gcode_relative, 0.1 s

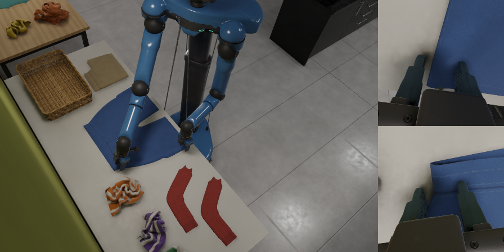R 684 -155 821, 19 -11 -98, -50 -87 0, 44. L 395 141 818, 0 0 -100, -50 -87 0, 43. Base. Camera 1361 428 2554, -54 -15 -83, -39 92 8

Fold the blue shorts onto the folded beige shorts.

T1 G91 G1 X-0.5 Y-0.2 Z-2.4
T2 G91 G1 X0.2 Y0.0 Z-1.6
